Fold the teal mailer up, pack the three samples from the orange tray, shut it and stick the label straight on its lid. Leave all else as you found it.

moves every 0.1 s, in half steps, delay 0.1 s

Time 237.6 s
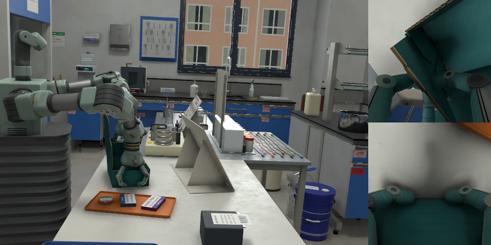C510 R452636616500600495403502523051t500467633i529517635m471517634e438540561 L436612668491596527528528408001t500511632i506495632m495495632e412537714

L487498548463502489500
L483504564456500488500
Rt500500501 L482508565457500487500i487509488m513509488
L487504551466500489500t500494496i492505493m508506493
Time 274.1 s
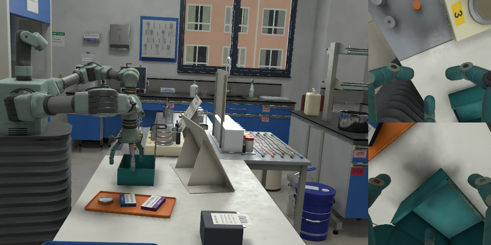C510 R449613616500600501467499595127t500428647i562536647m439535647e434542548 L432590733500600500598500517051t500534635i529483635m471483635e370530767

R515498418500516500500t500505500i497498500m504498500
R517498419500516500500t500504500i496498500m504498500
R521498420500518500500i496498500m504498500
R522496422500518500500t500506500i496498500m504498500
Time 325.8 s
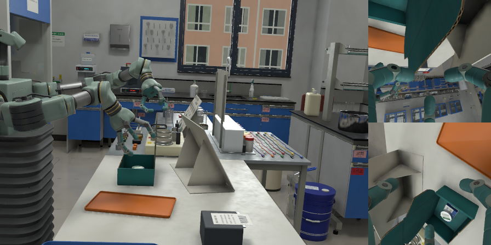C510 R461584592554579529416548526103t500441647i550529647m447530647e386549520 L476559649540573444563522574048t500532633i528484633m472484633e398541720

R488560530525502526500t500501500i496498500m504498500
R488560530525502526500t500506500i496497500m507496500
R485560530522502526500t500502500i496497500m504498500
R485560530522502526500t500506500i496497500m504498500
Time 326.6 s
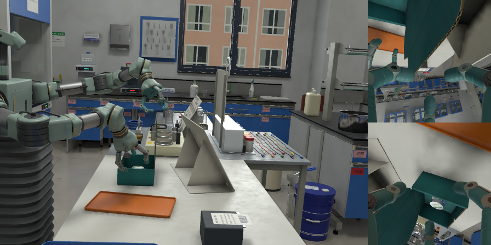C510 R457607603529582550408510537081t500453647i542524647m456525647e389562524 L476559649540573444563522574048t500532633i528484633m472484633e398541720

R490538519513500518500m504498500
R493518510506500508500t500506499i494496499m506497499
Rt500512498i485491497m514492497
Rt500499500i499500500m501499500
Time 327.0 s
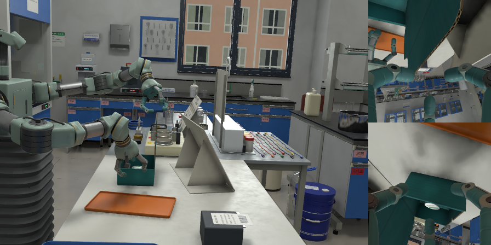C510 R455613606520581555407498537072t500456647i538522646m461522647e391567526 L476559649540573444563522574048t500532633i528484633m472484633e398541720

Ri504502501
Rt500493501
Rt500498500
R499498501 L497498503
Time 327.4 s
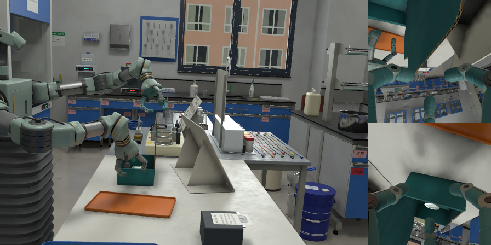C510 R455613606520581555407498537073t500455647i539522647m462522647e391567526 L476559650540573444563522574048t500532633i528484633m472484633e398541720

Ri501501500
hold
L497498503
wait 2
R499514507 L497520503500498500500
R499528513 L499540504
R499542516500498500500 L499554504t500498500i496502499m503502499
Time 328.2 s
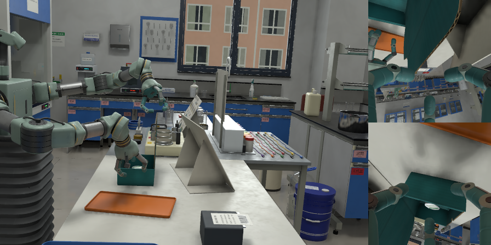C510 R455614606520581555407498537073t500455647i539522647m462522647e391567527 L476560650540573444563522574048t500532633i528484633m472484633e398541721

R500540514 L500550503499498501500i498502500m502501500
R499528513 L497544503t500496499i494504497m506503497
R499512507 L496536502t500499500i500501500m501500500
L496524502t500498499i495503498m506503498
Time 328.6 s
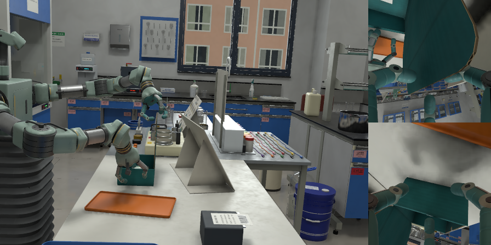C510 R456621609519581555407498537073t500455647i539522647m462522647e391571529 L477569650540573445562523575042t500530633i525486632m475485633e398547722

Lt500501500i502499501m498499501
hold
hold
Li501499501
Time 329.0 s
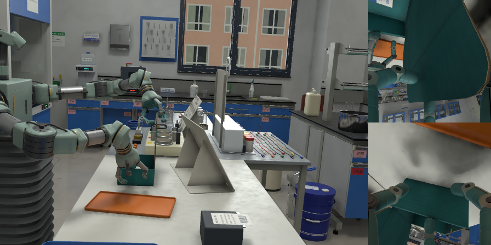C510 R456621609520581555407498537073t500455647i539522647m461522647e391572529 L477573650540573445562523575042t500529632i525486632m475485632e398549723

R497498500
R497502500
R497508500
R497514500
R499516501m501500500
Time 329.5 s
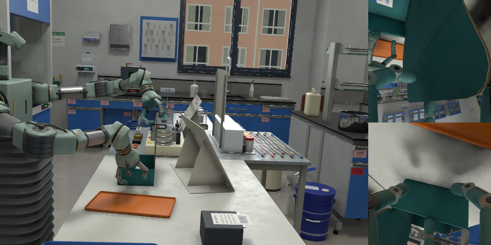C510 R456622609520581556407498537075t500455647i539522647m459522647e391572529 L476573650540573445562523575042t500530632i525486632m474485632e398549723

R497516503m503500500
R497516503
R497514503m506500500
R496516502m508499501
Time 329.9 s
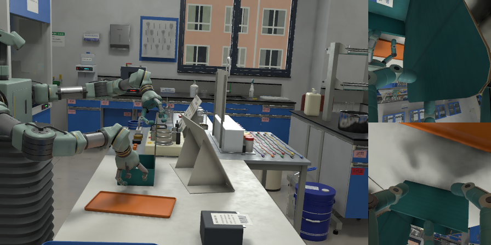C510 R456623609520580556407497537077t500455647i539522647m456523646e391573529 L476573650540573445562523575042t500530632i525486632m474485632e398549723

Rm509499501
Rm510499501
Rm512499501
Rm513498501
Rm514498501
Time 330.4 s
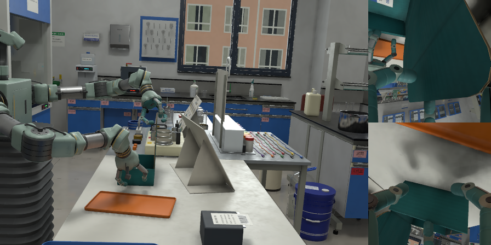C510 R456623609520580557407497537078t500455647i539522647m455524646e391574529 L476573650540573445562523575042t500530632i525486632m474485632e398549723

Rm515498500
R497516503m516498500
R499520501m516498500
R497522500m517498500
Rm518497500
hold
